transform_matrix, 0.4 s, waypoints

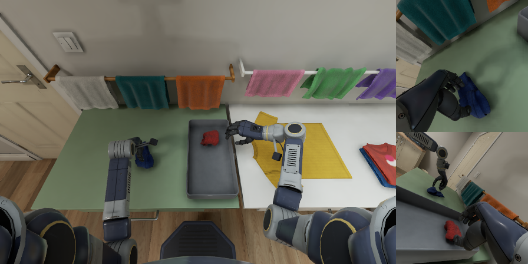R 486 -154 953, 17 44 -88, 33 82 47, 37, tips 15 21 124, 21 73 125, 4 73 125, -13 73 122, -28 76 109. L 459 267 869, -7 -3 -100, -94 -32 8, 49, tips 15 -15 124, 21 -79 125, 4 -79 125, -13 -79 122, -28 -81 110. Base. Head 0 55. Camera 105 0 1558, 57 0 -82, 0 -100 0
right matrix: -0.930 0.326 0.171 0.486 0.368 0.821 0.437 -0.154 0.002 0.469 -0.883 0.953; gripper: 0.037; thumb: 0.015 0.021 0.124; index: 0.021 0.073 0.125; middle: 0.004 0.073 0.125; ring: -0.013 0.073 0.122; little: -0.028 0.076 0.109
left matrix: 0.324 -0.943 -0.073 0.459 -0.946 -0.322 -0.032 0.267 0.006 0.079 -0.997 0.869; gripper: 0.049; thumb: 0.015 -0.015 0.124; index: 0.021 -0.079 0.125; middle: 0.004 -0.079 0.125; ring: -0.013 -0.079 0.122; little: -0.028 -0.081 0.110
base: 0.000 0.000 0.000
head: 0.000 0.961

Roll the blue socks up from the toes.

right matrix: -0.930 0.326 0.171 0.486 0.368 0.821 0.436 -0.154 0.002 0.469 -0.883 0.953; index: 0.021 0.072 0.125; little: -0.028 0.075 0.109
left matrix: 0.319 -0.929 0.188 0.429 -0.948 -0.313 0.058 0.257 0.005 -0.197 -0.980 0.867; gripper: 0.062; thumb: 0.015 -0.007 0.124; index: 0.021 -0.087 0.125; middle: 0.004 -0.087 0.125; ring: -0.013 -0.087 0.122; little: -0.028 -0.089 0.109
